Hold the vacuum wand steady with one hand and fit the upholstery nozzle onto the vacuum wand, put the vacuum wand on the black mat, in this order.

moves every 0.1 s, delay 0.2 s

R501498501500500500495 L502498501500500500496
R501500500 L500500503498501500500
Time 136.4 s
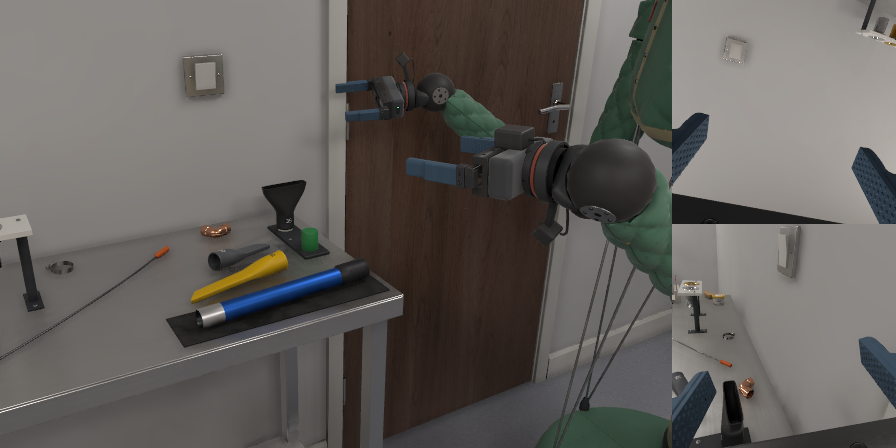C523 R506585626402507484482468593110e665648651 L535564457426507567433503426110e664633471

R500503499499499499490e498499489 L497504507494503501493
R498508498499499497500 L493511514489506502500
R496512496499499496495 L489517521483508502497
R494517495498498495500 L485524529477511502500
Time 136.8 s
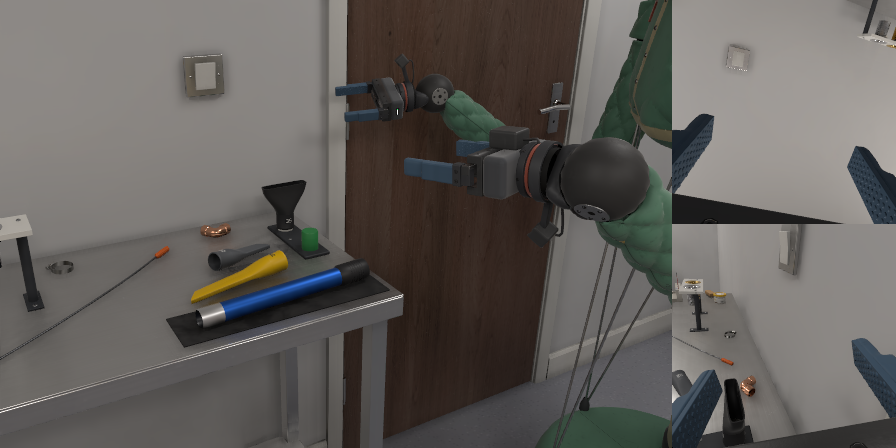C523 R505586625402508483481469593100e665648650 L533566459428510568431498428103e664633470

R493520494498497494495 L482528533473513502496
R493522494498497493500e492498503 L480531535469515503500
R493523494498497493495e491497503 L479532534469515503497
R493522493498497493500e491497502 L480532533470515503500
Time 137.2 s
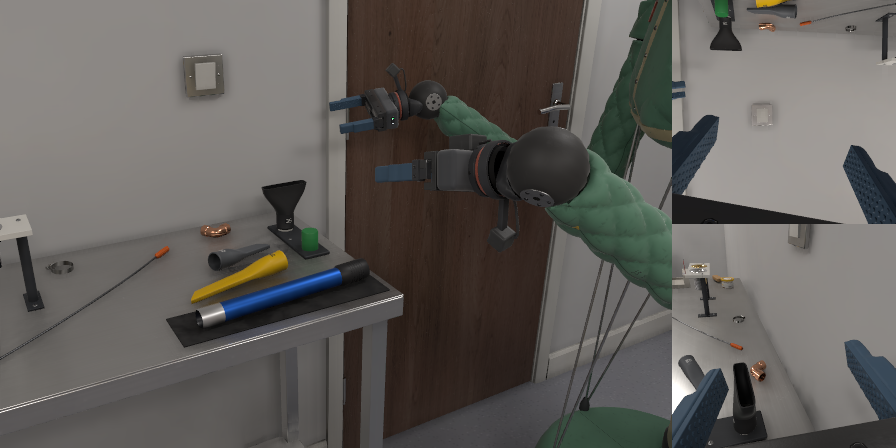C523 R502594623403516479476473593090e664648648 L525577471439534572420473446096e661628462

R493522493498497493495e490497501 L480531531470515503496
R493522493497497493500e490497501 L480530531470514503500
R493522493497497493495e489497501 L479529531469514503496
R493522493498497493500e488496501 L478529531469515503500
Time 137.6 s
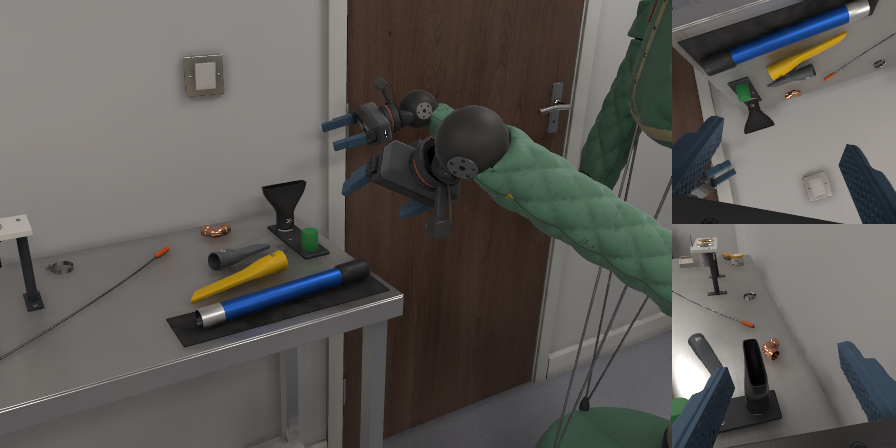C523 R498604619406525475469478593080e661647650 L516592484453562563413453482089e655617450

R493522493498497493495e488496501 L478528530470515503497
R493522493498497493500e488496501 L478529530470514503500
R493521493498497493495e487496501 L478528529470514503497
R493521493498497493500e487495501 L478526528470515504500e451479503
